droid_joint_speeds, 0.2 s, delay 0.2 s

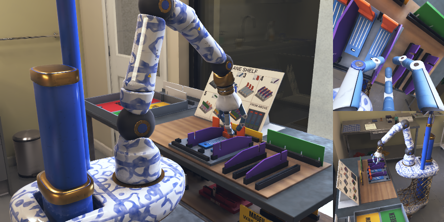R joints 11 7 11 126 -2 32 91, 462 1 119, 26 1 -97, 2 -100 0, 22, tips 0 -20 146, 16 10 146, -16 10 146. Torso joints 527. Base. Camera -420 -849 553, 55 79 -29, 82 -58 -2

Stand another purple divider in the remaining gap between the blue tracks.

[0.34, 0.31, -0.21, -0.47, 0.03, 0.54, -0.59, 0.84, 0.000, 0.000, 0.000, 0.000, 0.000, 0.000, 0.000, 0.000, 0.000, 0.000, 0.000, 0.000, 0.00]
